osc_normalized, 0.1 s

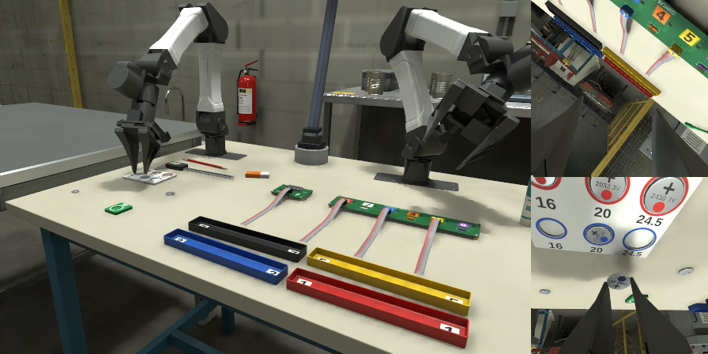R 396 -296 40, 51 16 -84, -37 93 -4, 24. L 291 350 135, 79 -38 -48, 12 86 -49, 75. Camera 1053 342 304, -86 -40 -31, -43 90 1

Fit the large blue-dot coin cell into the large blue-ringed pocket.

[-0.046, 0.026, -0.014, 0.025, -0.024, -0.124, 0.39, 0.000, 0.000, 0.000, 0.000, 0.000, 0.000, -1.00]
